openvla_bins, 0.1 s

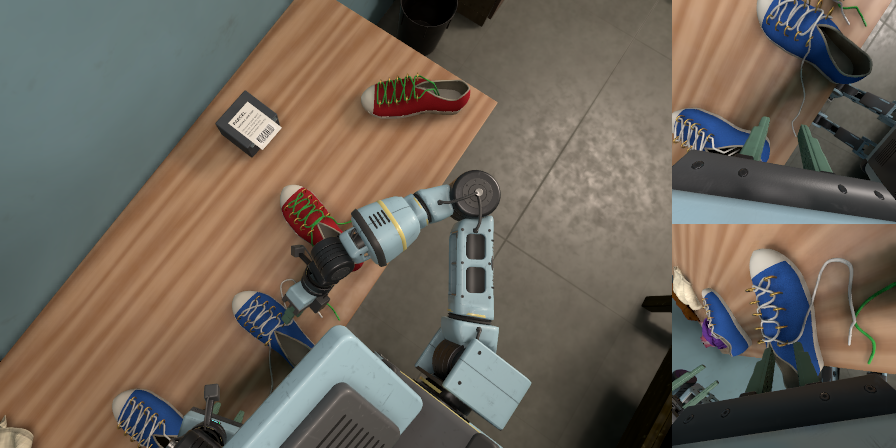R -99 208 1045, -44 65 61, 60 -29 75, 27. L -220 384 927, 3 5 100, 95 31 -5, 40. Base. Camera 1175, 1 -19 -98

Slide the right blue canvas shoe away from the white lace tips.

127 130 131 128 128 128 63 128 128 128 128 128 128 94 128 128 128
